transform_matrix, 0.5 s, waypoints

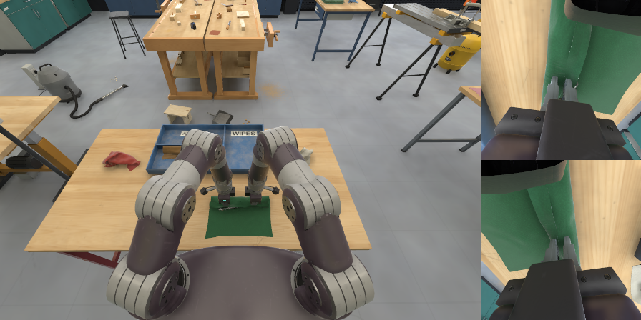R 424 -65 832, 1 0 -100, 100 1 1, 14. L 423 70 828, 0 0 -100, -100 -1 0, 14. Base. Head 0 52. Camera 18 0 1678, 61 0 -79, 0 -100 0
right matrix: -0.007 1.000 0.010 0.424 1.000 0.007 0.002 -0.065 0.002 0.010 -1.000 0.832; gripper: 0.014
left matrix: 0.008 -1.000 -0.003 0.423 -1.000 -0.008 0.000 0.070 0.000 0.003 -1.000 0.828; gripper: 0.014
base: 0.000 0.000 0.000
head: 0.000 0.909

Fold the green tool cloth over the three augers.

right matrix: -0.007 1.000 0.006 0.416 1.000 0.007 0.002 -0.066 0.001 0.006 -1.000 0.846
left matrix: 0.007 -1.000 -0.005 0.421 -1.000 -0.007 0.000 0.071 0.000 0.005 -1.000 0.843
